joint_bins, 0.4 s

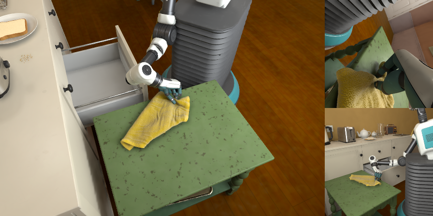R joints 39 -6 69 -139 112 38, 475 38 554, 15 41 -90, -83 54 12, 0, tips 8 35 125, 17 48 125, 6 45 63, -10 43 56, -22 42 51. Torso joints 126. Camera 1096 311 1383, -53 -29 -80, -48 88 0

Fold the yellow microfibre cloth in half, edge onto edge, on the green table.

127 128 129 126 127 127 0 128 128 128 128 128 128 128 128 128 128 128 128 128 128 128 128
